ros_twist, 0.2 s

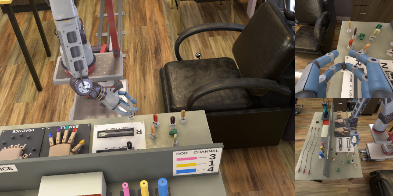R 651 261 95, -10 71 -69, 99 13 -1, 24, tips 18 -20 147, 18 20 147, -18 9 144, -18 -10 144. Camera 1620 322 1077, -72 1 -69, 6 100 -5

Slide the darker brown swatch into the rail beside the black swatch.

twist: {linear: {x: 0.166, y: -0.129, z: 0.029}, angular: {x: 0.00, y: 0.00, z: -0.24}}
gripper: {position: 0.024}
thumb: {thumb_x: 0.000, thumb_y: 0.000, thumb_z: 0.000}
index: {index_x: 0.000, index_y: 0.000, index_z: 0.000}
middle: {middle_x: 0.000, middle_y: 0.000, middle_z: 0.000}
ring: {ring_x: 0.000, ring_y: 0.000, ring_z: 0.000}
